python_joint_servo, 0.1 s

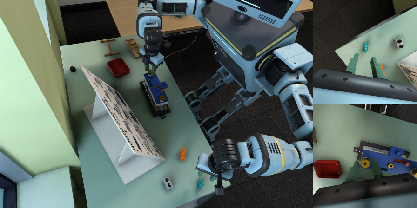R joints 118 28 -79 103 -91 100 54, 492 -100 110, -1 0 -100, -35 94 0, 32. L joints 121 68 -86 94 90 -93 69, 519 443 93, 0 -1 -100, 69 -73 1, 36. Torso joints 331. Base. Camera 857 549 874, -32 -49 -81, -89 44 9
right.servo_j([2.062, 0.491, -1.378, 1.799, -1.588, 1.746, 0.946])
right.gripper.move(0.032)
left.servo_j([2.120, 1.189, -1.504, 1.634, 1.574, -1.620, 1.204])
left.gripper.move(0.036)
torso.move(0.331)
base.move(0.000, 0.000, 0.000)

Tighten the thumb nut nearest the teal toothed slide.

right.servo_j([2.057, 0.493, -1.372, 1.798, -1.587, 1.746, 0.437])
